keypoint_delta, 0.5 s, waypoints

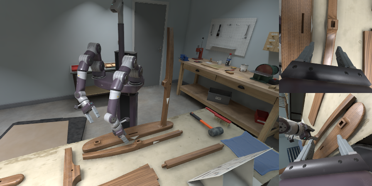R -321 653 894, 58 64 -51, -70 71 10, 70. L -83 757 809, 41 90 16, 29 4 -95, 68. Base. Camera 1588, 1 43 90, 100 -3 0

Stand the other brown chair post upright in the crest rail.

R500500500500499501501499501 L500506487504497498497502496 B500500500
